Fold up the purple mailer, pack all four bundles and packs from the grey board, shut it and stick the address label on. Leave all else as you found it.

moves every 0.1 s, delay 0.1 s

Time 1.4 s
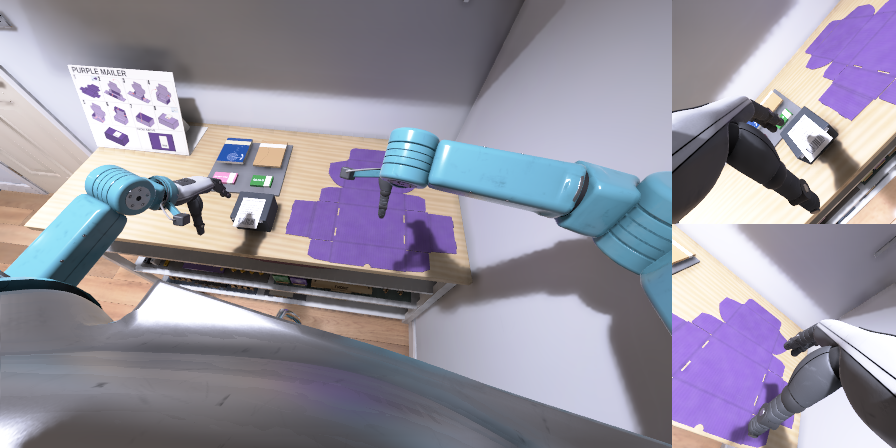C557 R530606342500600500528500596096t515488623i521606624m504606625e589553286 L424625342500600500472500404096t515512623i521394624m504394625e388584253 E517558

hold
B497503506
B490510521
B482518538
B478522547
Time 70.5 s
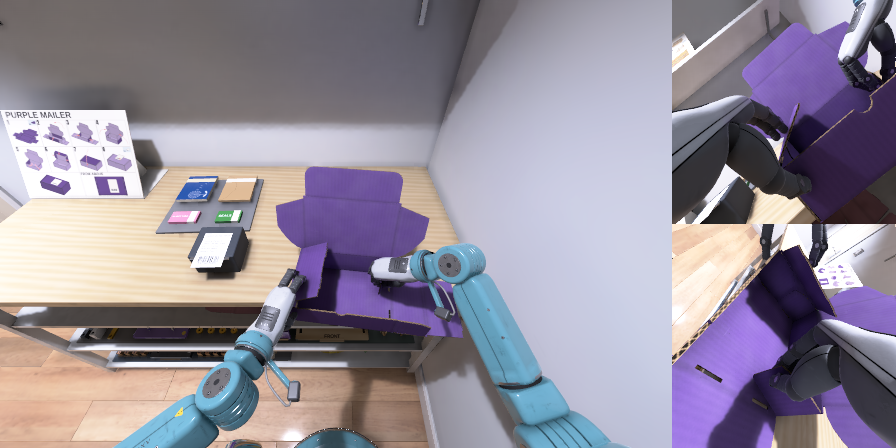C545 R530635333500597526405492529000t516540623i520552625m505550624e577608252 L480626318517577562477564427066t515494624i521413625m504413625e405603230 E500546

R500504499 L503509502496514513500
R500503499 L502509502494514513500m500499500
L500508502492514512500t500501500i501499501m500497500
L498506501490514510500t499501500m500498500
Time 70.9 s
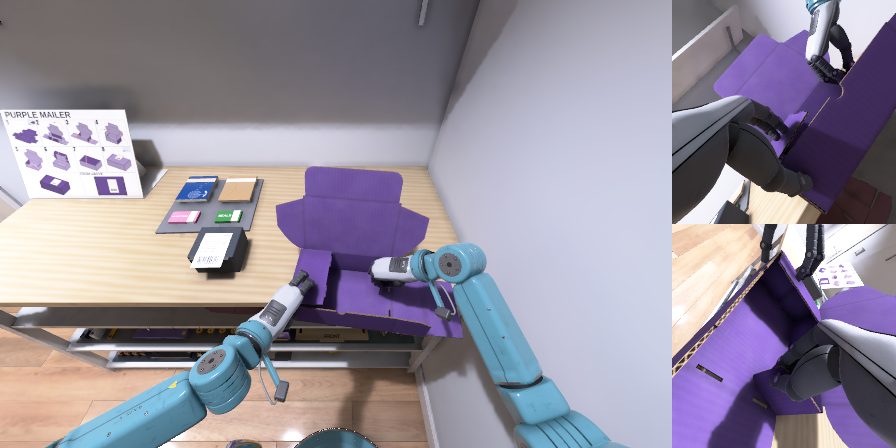C545 R530634333500597525405492529000t516540623i520552625m505550624e577608252 L481629318514583554452553431066t517493625i521412625m504412625e397597242 E500546

L496503501488514509500t498504500i501497501m500497500
L495502502487514508500i501498500
L494501503488514508500t498504500i501498500m501498500
L494501504489515508500t498504499i500497499
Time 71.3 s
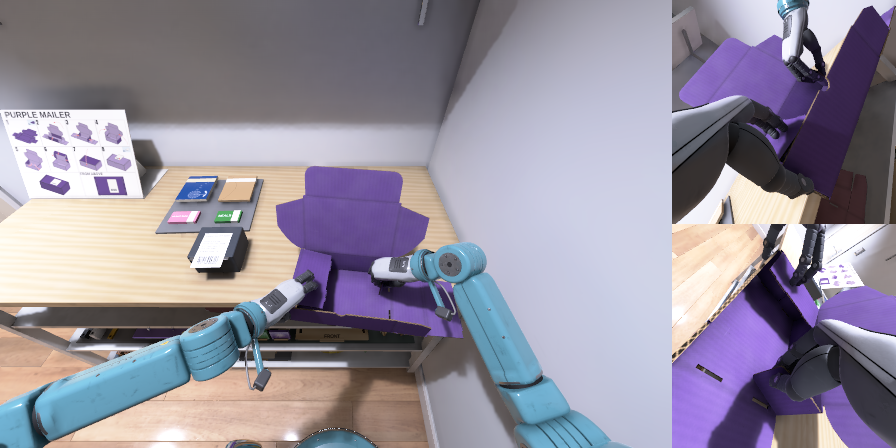C545 R530634333500597525405492529000t516540623i520552625m505550624e577608252 L480629318512592538433536435074t516498625i522408626m504408625e390587256 E500546

L495502505489516507500t500497500i499501500m500502500
L496503505489516506500t501489500i499506500m500505500
L496504506490516506500t501481500i499511501m500508500
L496505506491517505500t500503500i500499500m501501501
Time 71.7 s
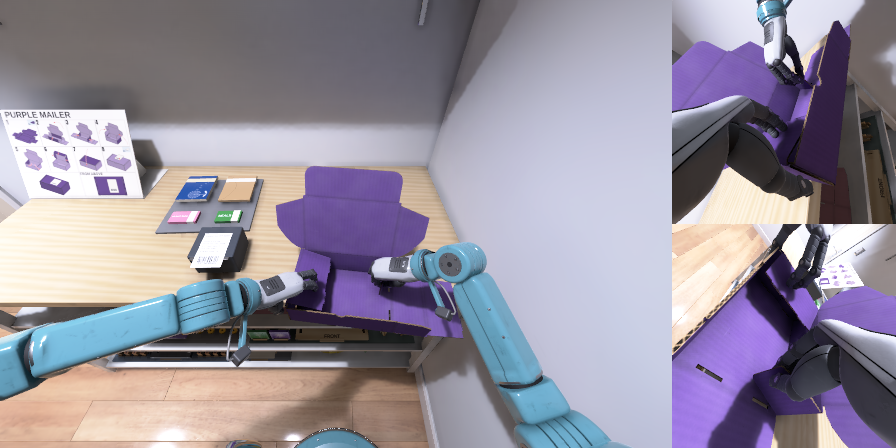C545 R530634333500597525405492529000t516540623i520552625m505550624e577608252 L478629320510597523417521449068t515492625i521411626m504408625e388575268 E500546

L497506506492517504500m501500501
L498506507493517504500t500507499i500498499m501503500
L498506508494516504500t500502499i500501499m500503500
L499506507495514503500t500501500i500499500m500501501
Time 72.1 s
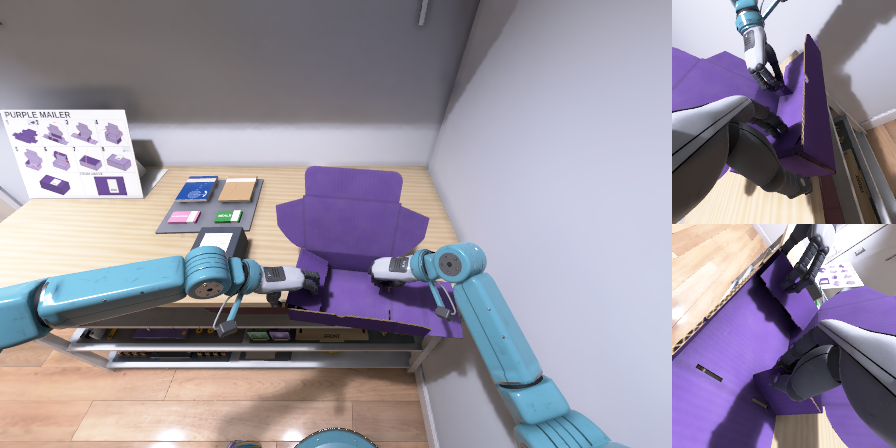C545 R530634333500597525405492529000t516540623i520552625m505550624e577608252 L477631322509599512405512470070t515495625i521411625m505409625e390565278 E500546

L500506505496512502500t500499500i500501500m499501500e511493515
L501506505496510502500t500492500i500505500m500503500
L501507505497510502500i500506500
L501507505498510502500t500494500m500503500
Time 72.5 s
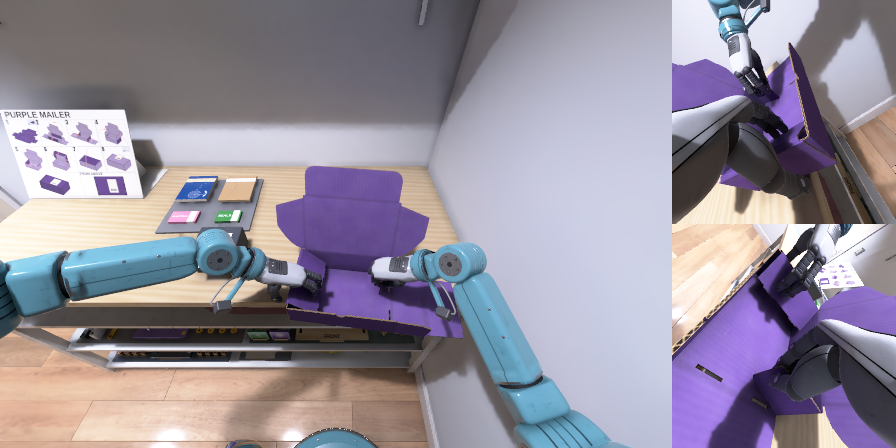C545 R530634333500597525405492529000t516540623i520552625m505550624e577608252 L478633324507600505401508486065t515491624i521413625m504410625e395564283 E500546

L501507504498510502500t500495500i500505500m500505500
L501507503497510502500t500495500i500505500
L501506502498507501500i500505500m500504500
Lt500496500i500505500m500504500
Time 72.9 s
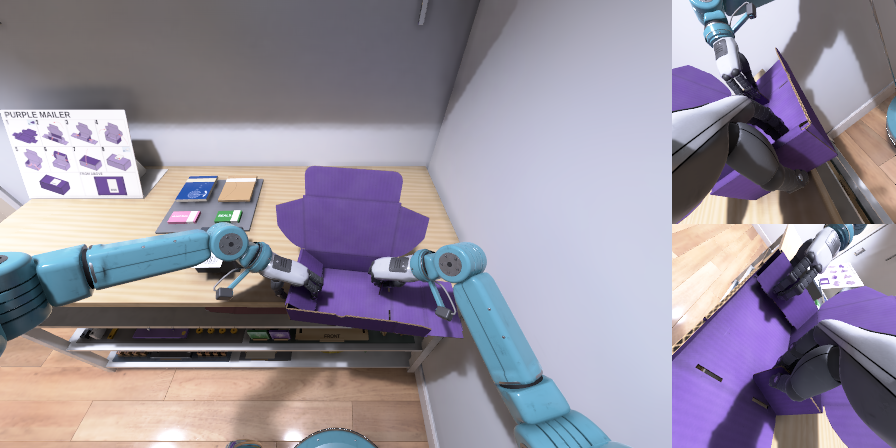C545 R530634333500597525405492529000t516540623i520552625m505550624e577608252 L478636325506600500400506500054t515485624i521418625m504415625e399566286 E500546

L500501501500501500500t500503500i500501500m500504500
hold
hold
L499503501500501501500t500499500m499500500
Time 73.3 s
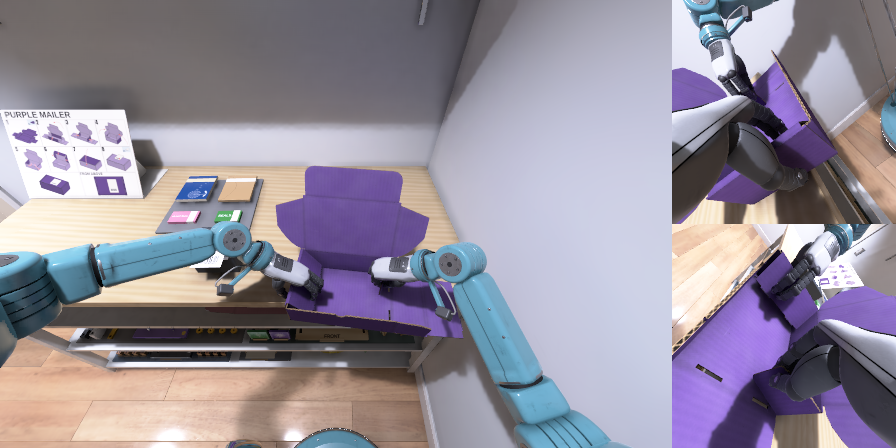C545 R530634333500597525405492529000t516540623i520552625m505550624e577608252 L478636325506600500400506502053t515486624i521419625m504418625e399566286 E500546

L500505502500502502500t500495500i500503500m500501500
L500507502500503502500t500493500i500505500m500502500
L500506502500503502500m500503500
L500505502500502502500t500495499i500505500m500503500
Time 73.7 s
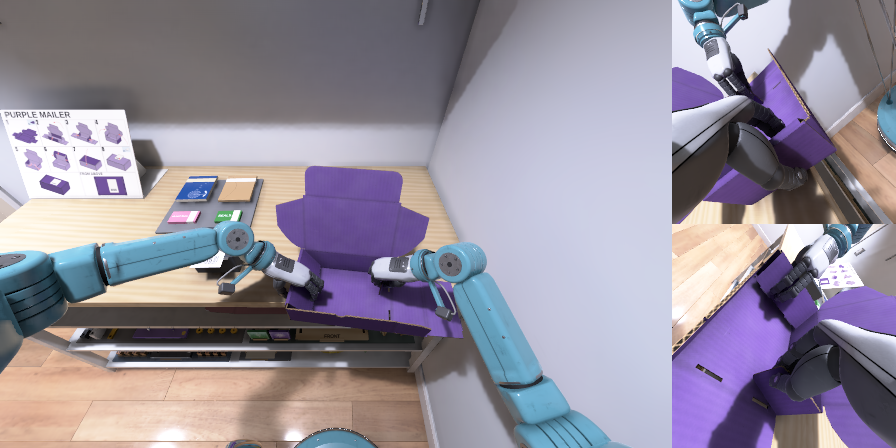C545 R530634333500597525405492529000t516540623i520552625m505550624e577608252 L478638326504600500400504505046t515482624i521421625m504419625e401567287 E500546

L499505502501502502500t500496499i500505500m500504500
L499504501t500496500i500505500
L499503501500501501500t500497500i500504500m500503500
L498503502t500497500i500504500m500503500
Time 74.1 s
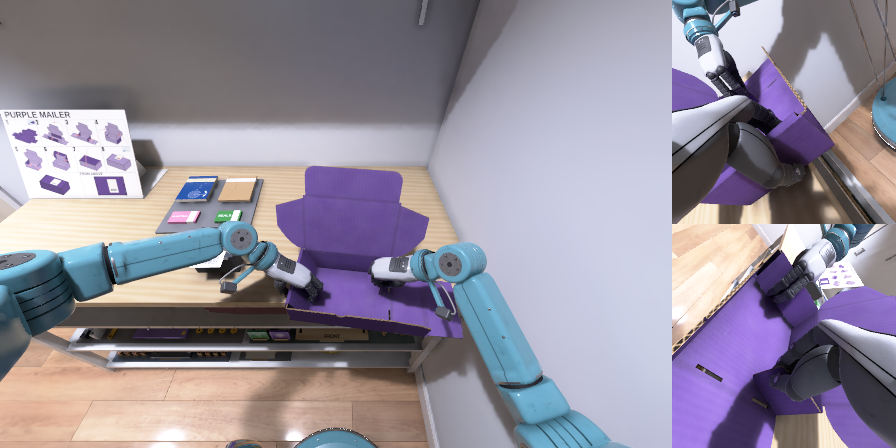C545 R530634333500597525405492529000t516540623i520552625m505550624e577608252 L478639326502600500400502508037t516477624i521426625m504423625e403567288 E500546

L498502502500500501500t500497499i500504499m500503499
L497501502t500497499i500504499m500503499
L497501502500500501500t500496500i499505500m500503500
L497500502500500501500t500496499i499505499
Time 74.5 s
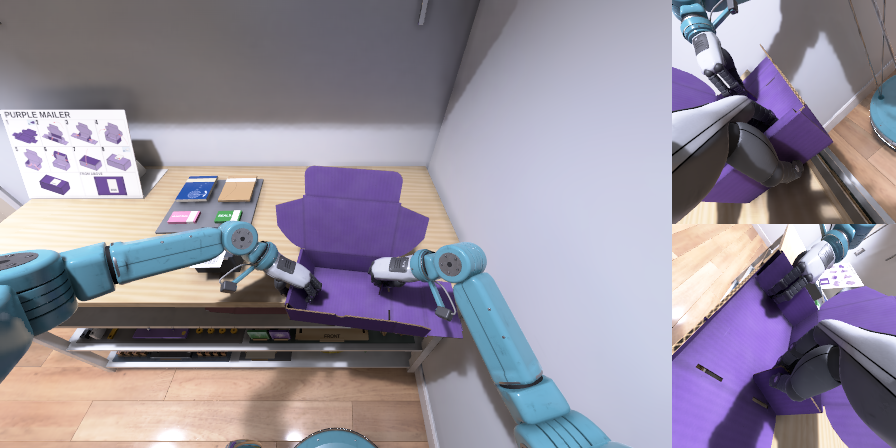C545 R530634332500597525405492529000t516540623i521552625m505550624e577608252 L477640327501600500400501508031t516473623i521428625m504426624e403567288 E500546

L498500502t500495499i500506499m500503500
L498500501t500494499i500507499m500503500
L498499501t500494499m500503499
L498499501t500494499i500507499m500503500
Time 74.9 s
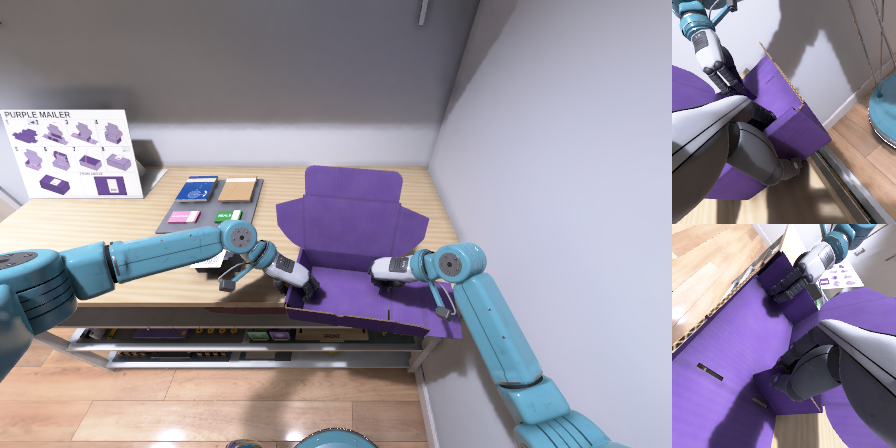C545 R530634332500597525405492529000t516540623i521552625m505550624e577608252 L476640327500600500400500508022t516468623i521432625m504430625e403567288 E500546

Lt500493498i500508498m500504499
L499499500t500492498i500508498m500504499
Lt501491497i499508498m500504499
Lt501490498m500503500
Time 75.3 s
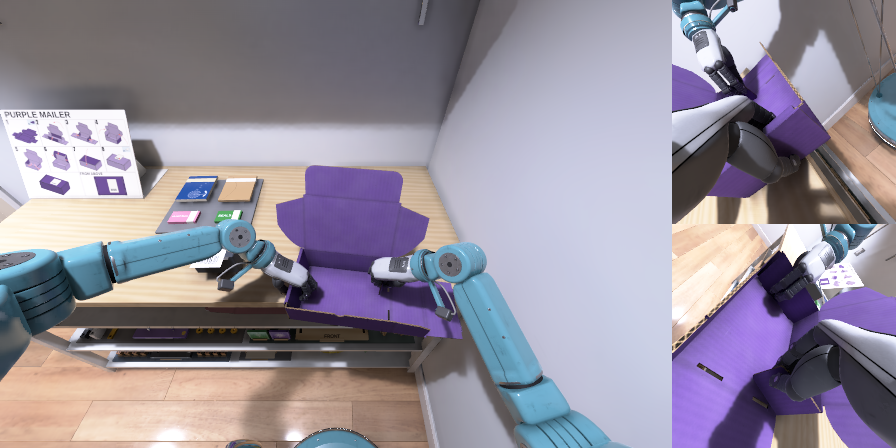C545 R530634332500597525405492529000t516540623i521552625m505550624e577608252 L475640327500600500400500508014t516465622i521437624m504434624e402567288 E500546

Lt501490497i499507498m500503500
Lt501488497m500503500
Lt501487495i500507498m500503499
Lt501486495i500507498m500503499
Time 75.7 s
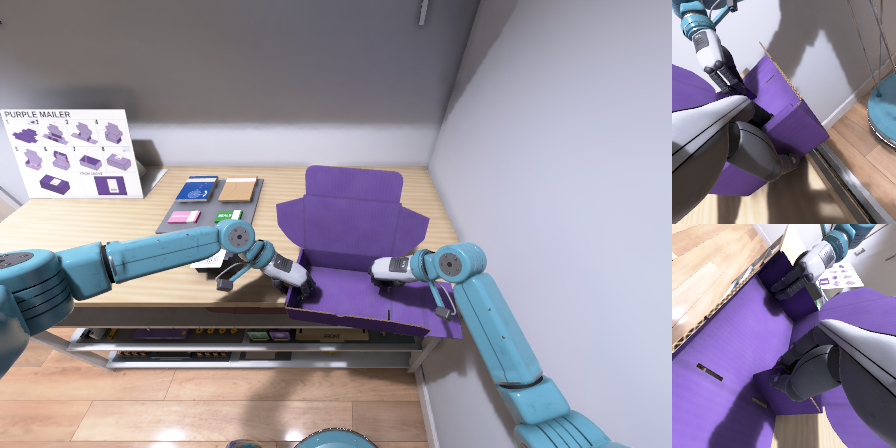C545 R530634332500597525405492529000t516540623i521552625m505550624e577608252 L475640327500600500400500508007t516462622i520441623m504438623e402567288 E500546

Lt501485494i500508498m500503499
Lt501484494i500509498m500503500
Lt501483493i500509497m500503500
Lt501481492i500510496m500504499 B500501499
Lt501479492i499512496m500505499 B502507496
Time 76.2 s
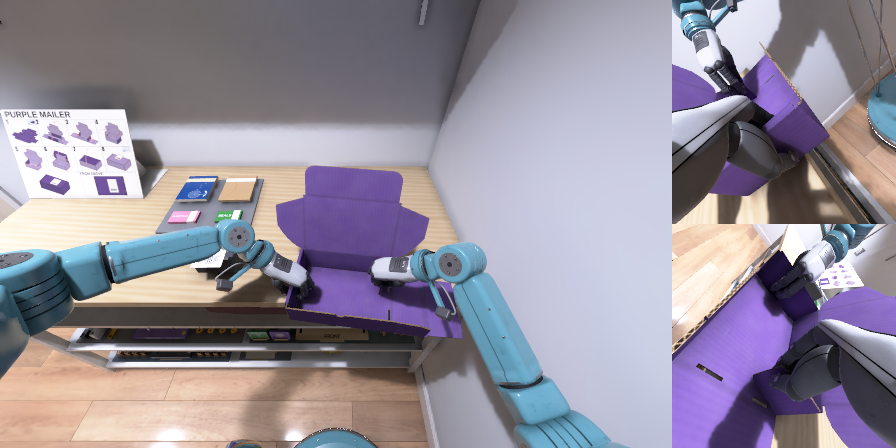C545 R530634332500597525405492529000t516540623i521552625m505550624e577608252 L475640327500600500400500508005t516462622i521443624m504441623e402567288 E500546

Lt502478491 B506519490
Lt502477490i499514495m500506498 B511533482
Lt502476489i499516493m500508496 B514545476
Li499517493m501509496 B517553472
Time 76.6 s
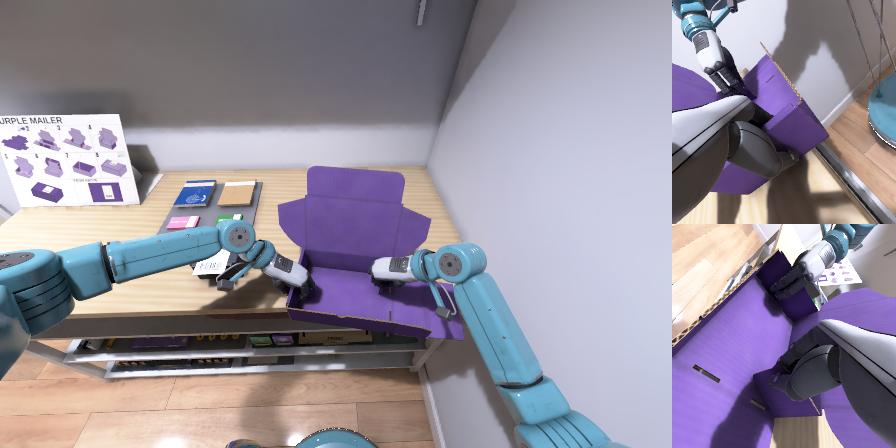C545 R530634332500597525405492529000t517540623i521552625m505549624e577608252 L475640327500600500400500508004t516460623i521442625m504440624e402567288 E500546

Lt502475488i499518493 B518556470
Lt503474487i500518492m501509496 B518555469
Lt503473487i500519492m500510496 B517551471
Lt503472486 B514544475
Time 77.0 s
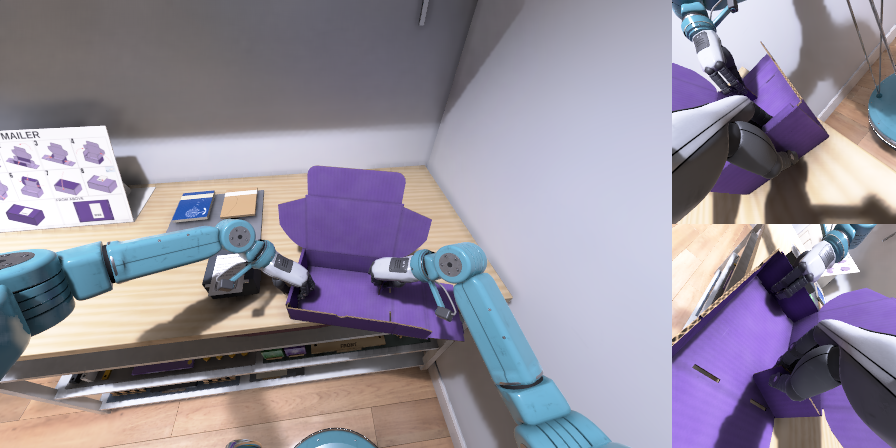C545 R530634332500597525405492530000t517540623i521552625m505549624e577608252 L476640327500600500400500508003t515460623i519442625m505441624e403567288 E500546

B511534482
B507521489
hold
hold
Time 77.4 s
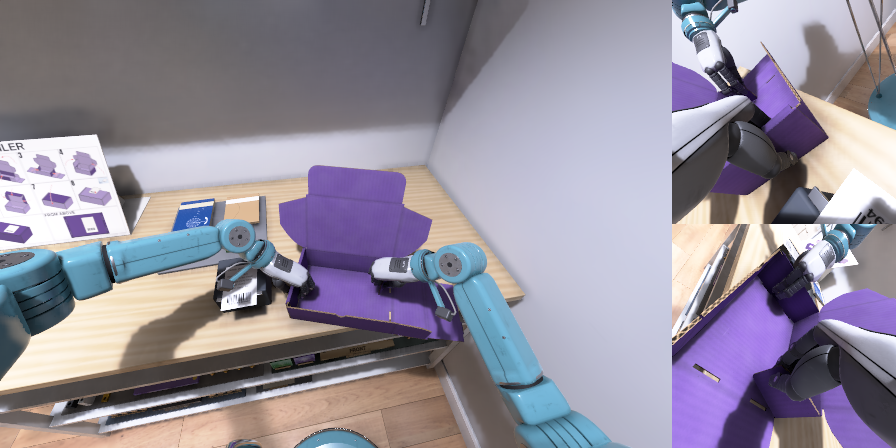C545 R530634332500597525405492530000t517540623i521552625m505549624e578608252 L476640327500600500400500508003t514461623i516443624m504441624e403567288 E500546

hold
Lt505470485
hold
hold
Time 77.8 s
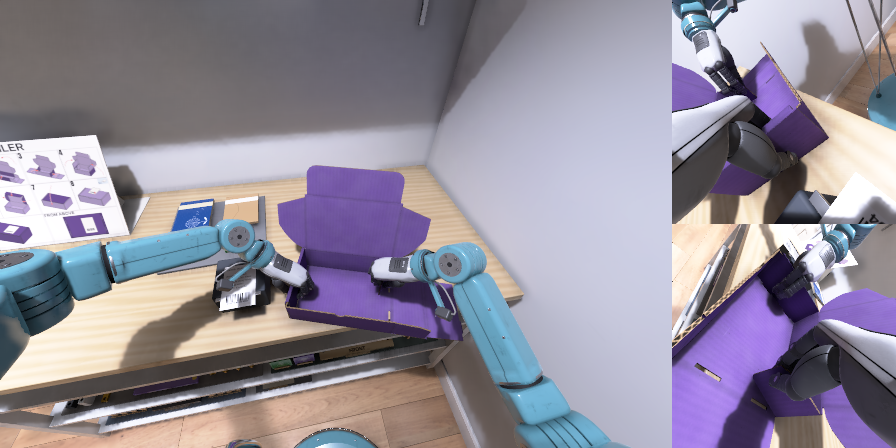C545 R530634332500597525405492529000t517540623i521552625m505549624e577608252 L475640327500600500400500508003t514461623i516443624m504442624e402567288 E500546

R500497500500500500500t502528487i499479490 L500500500
R500500500t500514495i499490496m500496498 Lt504477490i504515494m500507496
R500500501t500499500i500499500m500499500 L500501500t503483493i504511496m500506497
Ri501500500m500501500 L500502500t502487496i503508498m500504498
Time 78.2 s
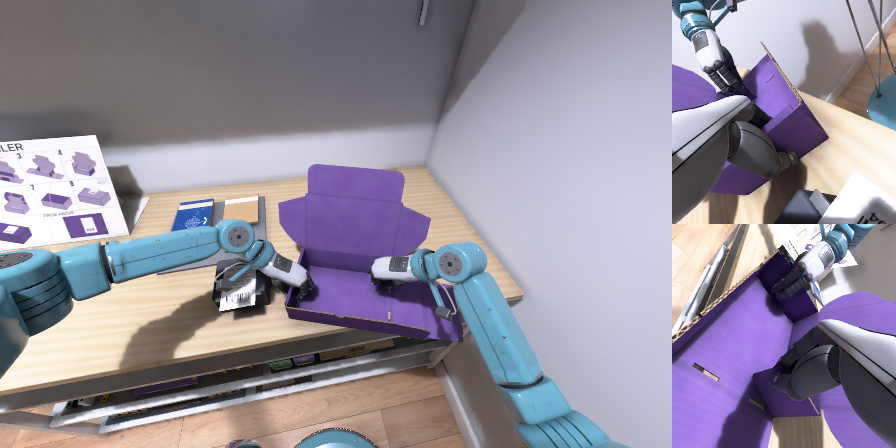C545 R530634332500597525405492529000t517539624i520553626m504550624e577608252 L475639327500600500400500508004t515461623i521443625m504441624e402567287 E500546

Rm500499499 Lt501490497i500505499
R500500501i500500499m500500499 L500503500t500492498i500503499m500503499
R501497500t500500499i500500499m500501499 Lt500493498i500502499m500502499
R504489499499500499500t500494500i500508499m500509500 Lt500494498
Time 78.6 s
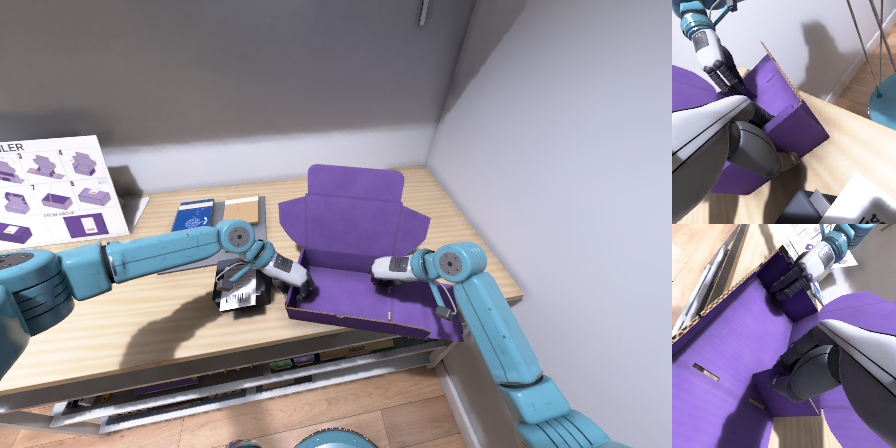C545 R530633332500597525405492529001t517537623i521554625m504551624e577608252 L475640327500600500400500508005t515462624i521442625m504441624e402567288 E500546

R506480499498501499500t499496500i500506499 Li500502499
R507476499498501499500t499491501i500510500m500512501 Lt500495498i500501499m500501499
R506477499497501499500t499495501i500504501m500506501 Lm500501500
R501479501497500499500t499491501i500508501m500509501 Lt501496499
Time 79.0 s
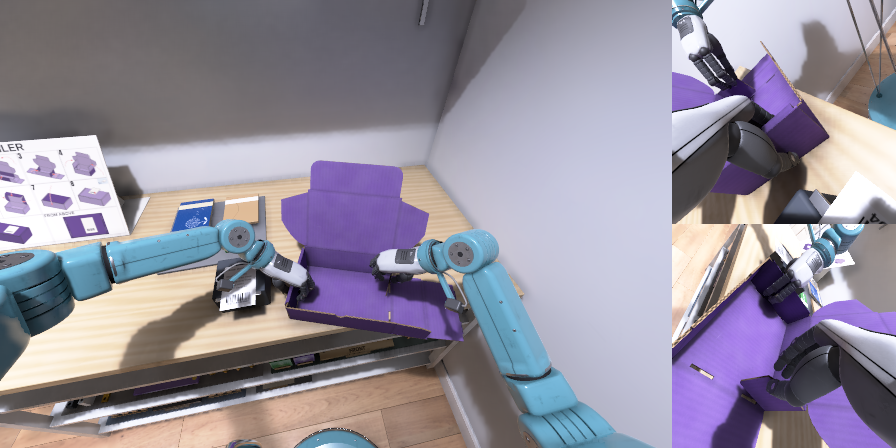C545 R533624332502597522405495531019t516529624i521564625m504563625e579606256 L475640327500600500400500508006t515462623i522442625m504440624e402567288 E500546

R494484503497500499500t499496501i500503501m500504501
R482491505496498499500t500492500i500508500m500508500
R472496508496497499500t500499500i500502500m500502500e491492523 Li499501500
R467498510496497499500t500495500i500506500m500506500e492489525
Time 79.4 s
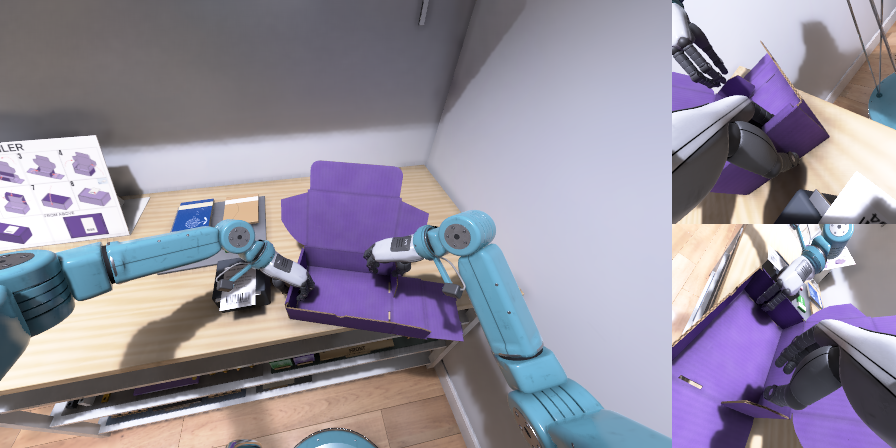C545 R526620333503598517404498529033t515523625i521570625m504570625e576603264 L475640327500600500400500508006t516462624i521441625m504440624e402567288 E500546

R467500510496497500500t500499500i500502500m500502500e494487526
R467500510496497500500t500493500i500507500m500507500e495485526
R467500510497497500500t500499500i500501500m500501500e495483527
R466500510497497500500t500494500i500506500m500506500e493481527
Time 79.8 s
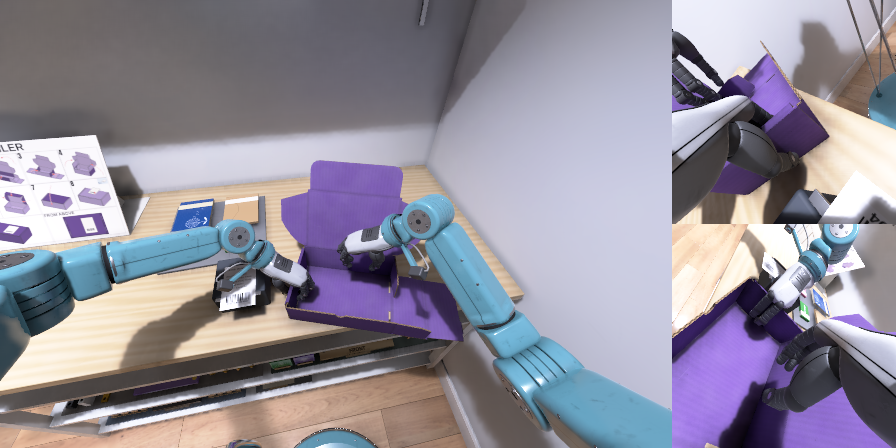C545 R512620337504599512403501525042t515518625i521575626m504576625e573597275 L475640327500600500400500508006t516462624i521441625m504440624e402567287 E500546

R467500510496498500500t500498500i500501500m500501500e490479526
R467500510496498500500t500493500i500507500m500507500e487478526
R467500510496497500500t500498500i500501500m500501500e481480523
R467500510497497500500t500494500i500506500m500506500
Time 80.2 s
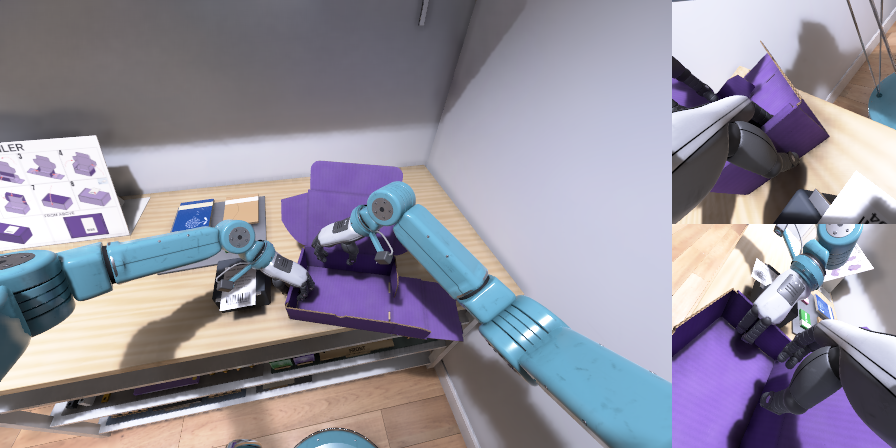C545 R498620341504600506402503521052t515514625i521580626m504580625e567588286 L475640327500600500400500508006t516462624i521441625m504440624e402567288 E500546

R468500510497497500500t500494500i500506500m500506500
R480500506
R493500502
hold
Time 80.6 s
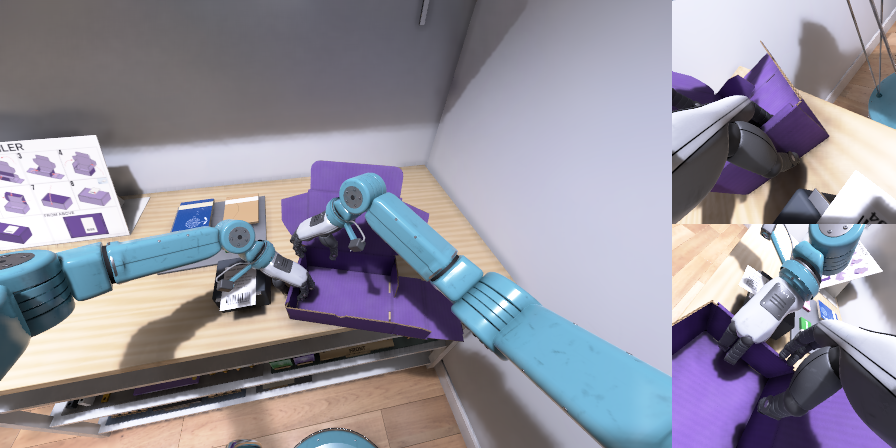C545 R489620344505600503402504518063t515508625i521586626m504586625e559584290 L475640327500600500400500508006t516462624i521441625m504440624e402567288 E500546

hold
R499507501500500501500
R499513501
R500514500
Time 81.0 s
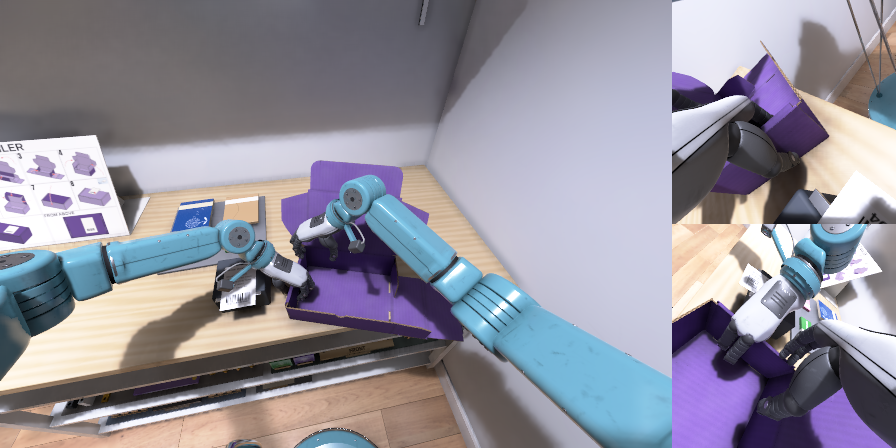C545 R489622344503600503402503518063t515508625i521586626m504586625e559585289 L475640327500600500400500508006t516462624i521441625m504440624e402567288 E500546

R503514499
R505518499
R506520499
R506520499i501499500
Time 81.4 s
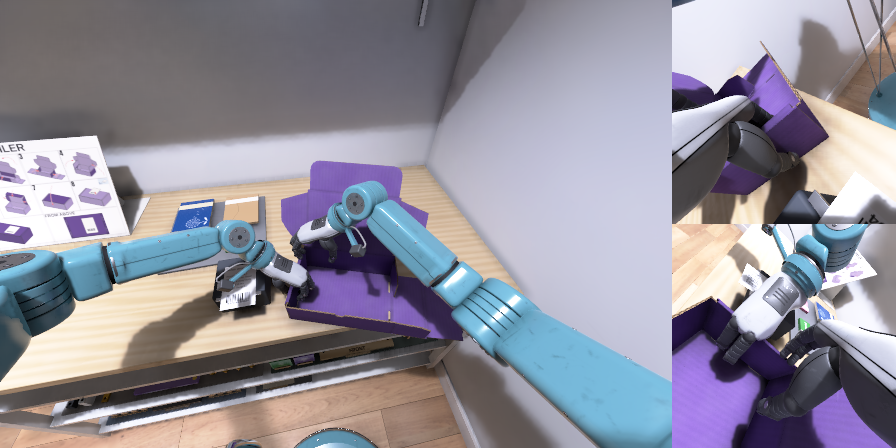C545 R488623345499600504402498518064t515508625i521588625m504585625e559586289 L475640328500600501400500508006t515462624i521441625m504440624e402567288 E500546

Rm500502501
Ri501495501 L500501500
Rm500504502
Ri500494501m499505502
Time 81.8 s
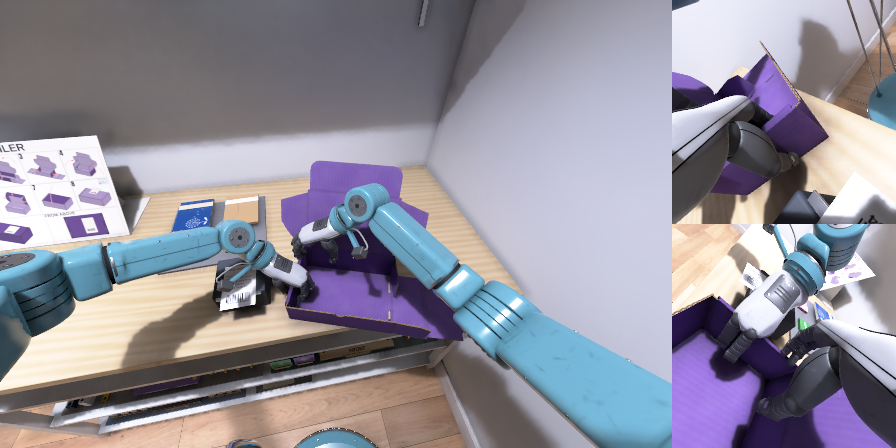C545 R489624345498600505402498518064t515508625i521590625m505584624e560587288 L475640327500600500400500508006t515462624i521441625m504440625e402567288 E500546

Ri500493501 Li500502500
Ri500492501m499506502
Rm499507502
Ri500491501
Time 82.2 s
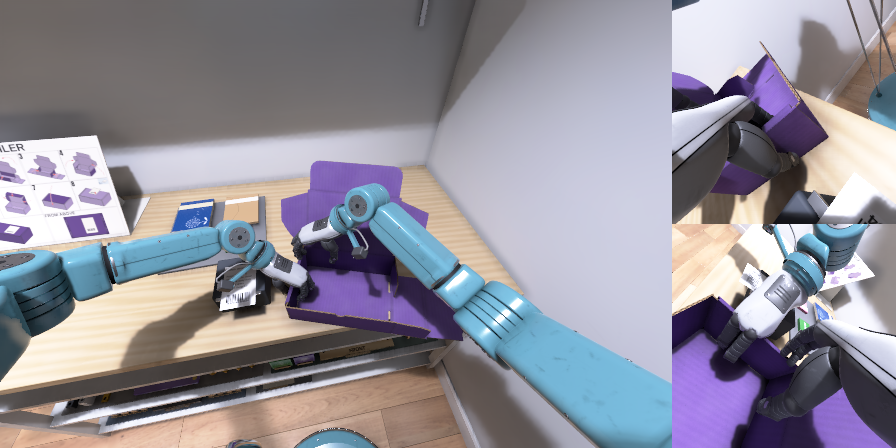C545 R489624345498600505402497518064t515508625i521590625m504583625e560587288 L475640328500600500400500508006t515462624i521441625m504440625e402567288 E500546

R505520499i500490501m499508502
R506523499m499509502 Lt502496499
Ri500489500
Ri500488500m499510501
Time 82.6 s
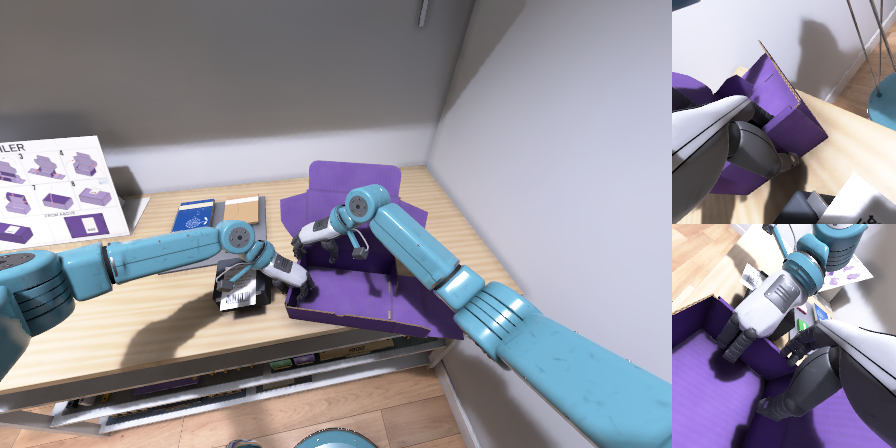C545 R489624345497600505402496518064t515508625i521590625m504584625e560587288 L475640328500600501400500508006t515462624i521441625m504440625e402567288 E500546

Ri500487500 Lt502495499i500502499m501503499
Ri500486500m499511501
Rm499512502
Ri500485501 Lm500502499
Ri500484501m499513502
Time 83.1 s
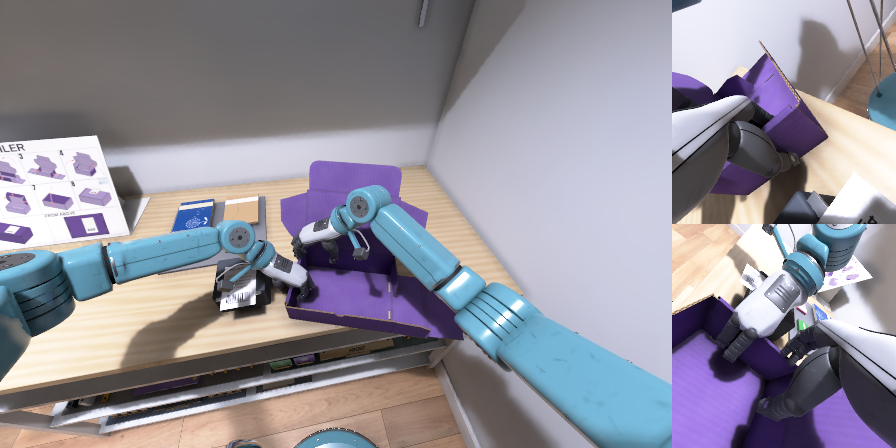C545 R489624345497600505402496518064t515508625i521590625m504583625e560587288 L475640328500600501400500508006t515462624i521442625m504441625e402567288 E500546

hold
Ri500482500m499514502 Lt503493498i500503499m500503499
Rm499514501 L500502501t503488496i500506498m500504498
Ri500481499 L500503501t504486495i500507498m500505498
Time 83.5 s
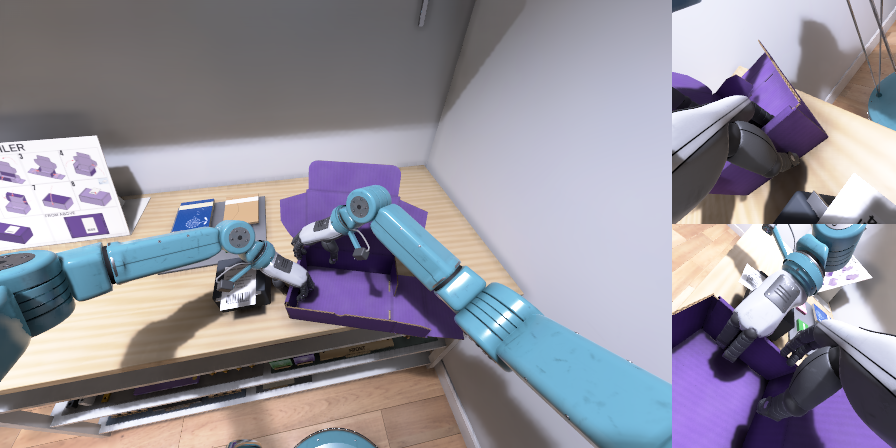C545 R489624345497600505402496518065t515508625i521590625m504584625e560587288 L475640328500600501400500508005t515462624i521442625m504441624e402567288 E500546

Ri500480499m498515501 L500505501i500507498
Ri500479499 L500507501m500505498
Ri500479499m498516501 L500509501
Ri500478499m498517501 L500511500
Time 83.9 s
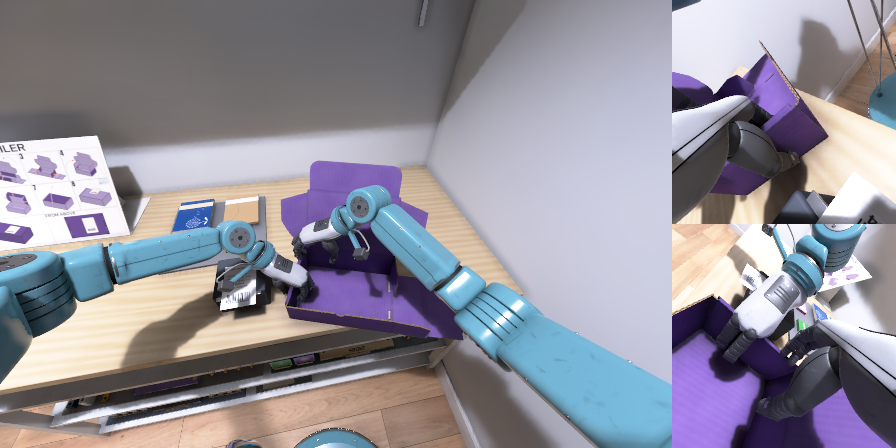C545 R489624345497600505402496518064t515508625i521590625m504583625e560587288 L475641328500600501400500508004t516462624i521443625m504441624e403568288 E500546

Ri500477499m498518501 L499511500
hold
Ri500476499m498519501
R506522499i500475499
Rm498520501
Ri500474498m498521501
Ri500473498 Lt502489496i499505498
R507524499m498522501 L499505500t502491497i499503499m500503499
R508526498i500472498 L499502500t502493498i499502500
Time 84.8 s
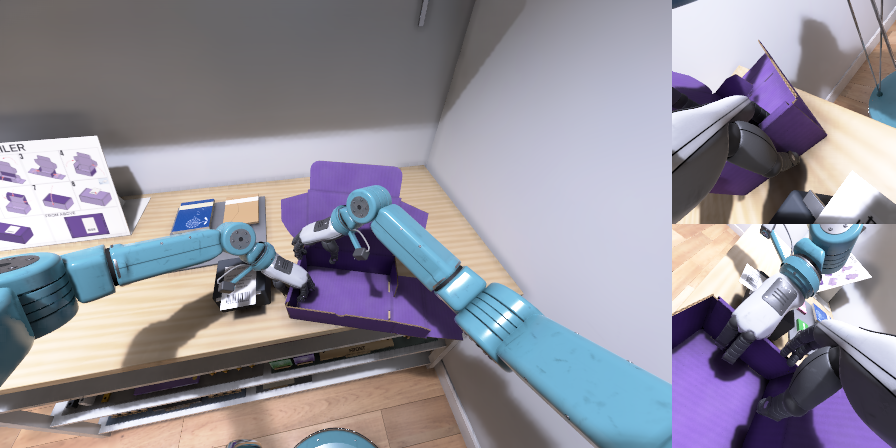C545 R489624345497600505402496518064t515508625i521590625m504584625e561587288 L475641328500600501400500508005t516462624i521443625m504442624e403568288 E500546

R509526498i500471497m498523500 L499502501t502494498m500502499
Ri500470497 Li500502499
Ri500469497m498523500 Lt502495499m501502500
Ri500468497m498524500 Lt502496499
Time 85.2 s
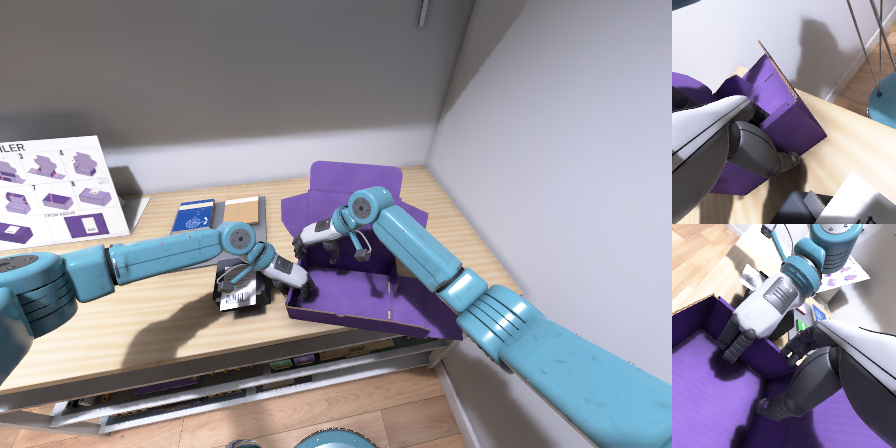C545 R489624345495600506402494518065t515508625i521591625m504584625e561588288 L475641328500600501400500508006t516462624i521442625m504441624e403568288 E500546

Ri500468496
Ri500467496 Li500502500m500502499
R507526499i500466496m497525500
Ri500465496
Ri499465495m497526500
R508522498i499464495 Lt501497499i500501499m500501499
R507504496i499463494m497527499 Lt500499500i500501500m500501500
R509484494497500491500t500501500i500481500m499513501 L499501501t500501500i500499500m500499500
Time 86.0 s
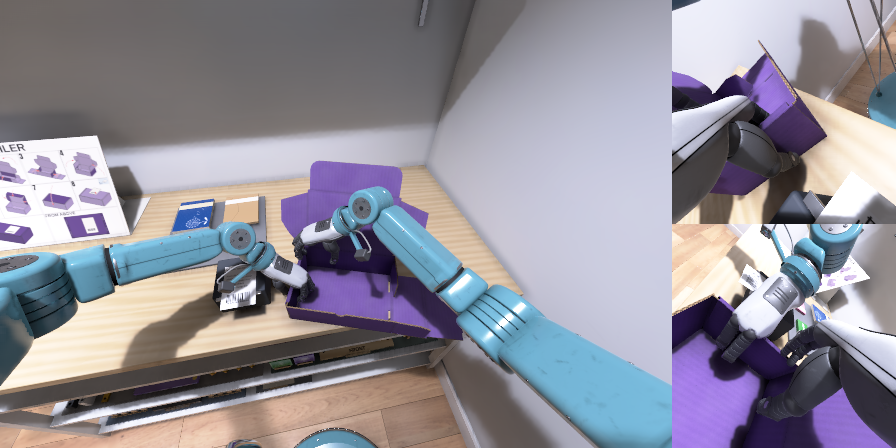C545 R490624344496600505402495519065t515508625i521591625m504585625e562588288 L475641327500600500400500508006t516462624i521441625m504440624e403568288 E500546

R524480489499505494500t500505500i501490500m501501500 Lt500502500i500499500m500499500
R540485484501511498500t501507500i500514502m502482499 L499495500t500501500i500500499m500501500
R551494480501514500500t501508500m501484499 L500478500i500499500m500499500
R552497480502514501500t500501500i500502500m500502500 L500459501t500502500i500497500m500497500
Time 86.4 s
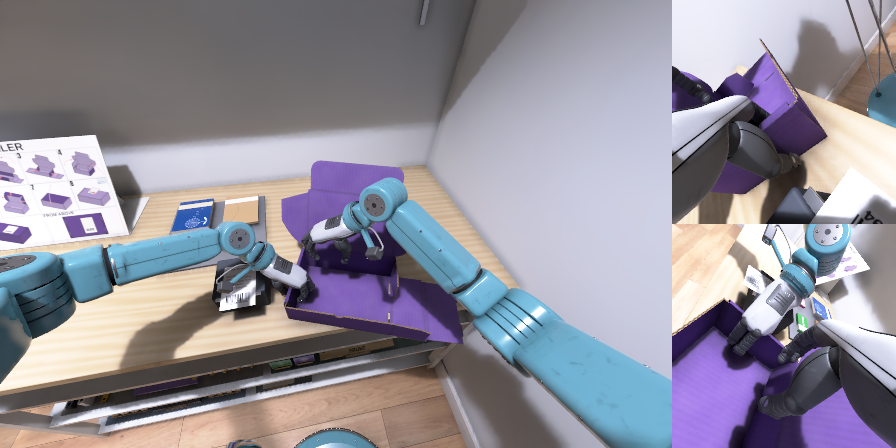C545 R502617338502600505404500529055t515513625i521581626m504585625e575591282 L475640327500600500400500508009t515464624i521440625m504439625e401566287 E500546

R551499480502514502500m500502500 L499448501t500510500i500491500m500491500e488473503
R550500479502515502500t499500500i500497500m500496500 L502450501t500505500i500497500m500497500e492474505
R548501479503516501500t500506499i500497499m500495499 L516469505499498500500t500508500i500494500m500494500e506485510
R545503480503518501500t500501500i500498500m500499500 L531489509499496500500t500504500i500498500
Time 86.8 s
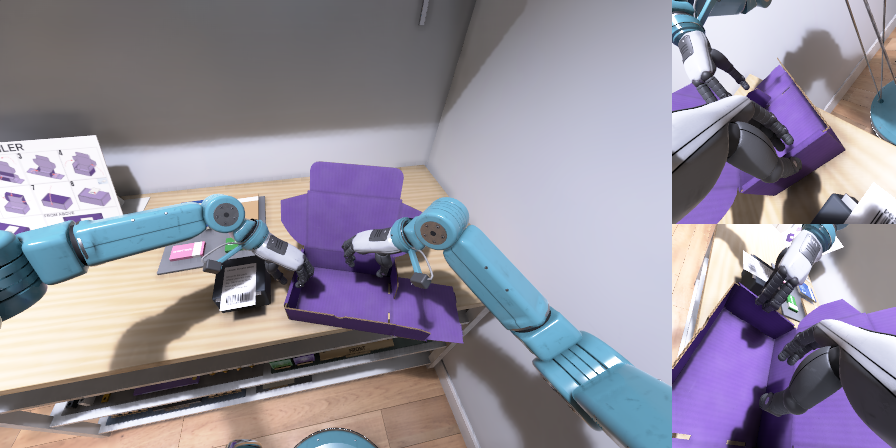C545 R523617330500600509413496549052t515514625i521580626m504583625e594596266 L476619328500600501400500508022t515471624i521435625m504433625e399557290 E500546

R544503481503518501500t500502500i500498500m500496500 L539499512500495500500t500509500i500492500m500491500
R544503480504518501500t500504500i500497500m500498500 L540501512500495500500t500503500i500498500m500497500
R543504479504518501500t501516497i500490498m500494499 L539501511500495500500t500507500i500493500m500494500
R540507478504519502500t500502500i500497500m500497500 L536504510500495500500t500508500i500492500m500493500
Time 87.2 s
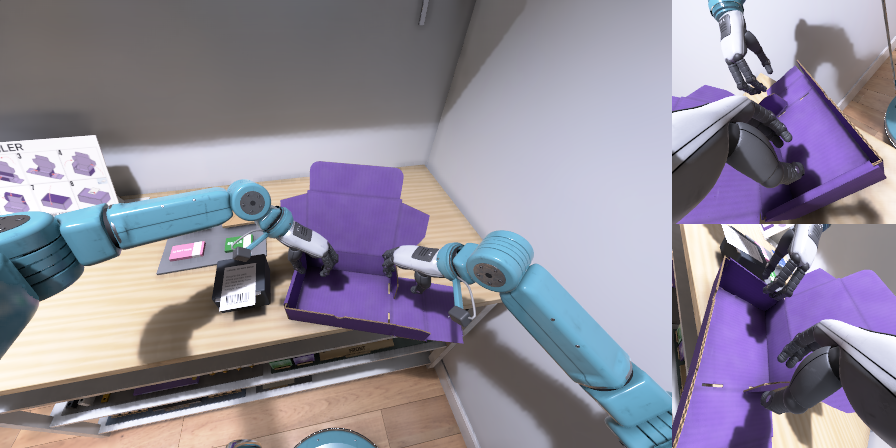C545 R542617322501599514429490570044t515519624i521576625m504579625e607595247 L492618332500600499400500501035t515477624i521429625m504427625e412558297 E500546

R533510479504518503500t500504499i500497500m500497500e512498447 L524515507m500495500e523506507
R526513479503518505500t500506499i500495500m500496500 L511527503e514511501
R521517479503518506500t500505499i500496499m500497499 L502532501
R519520479503518506500t500497501i500502500m500499500 L500533500
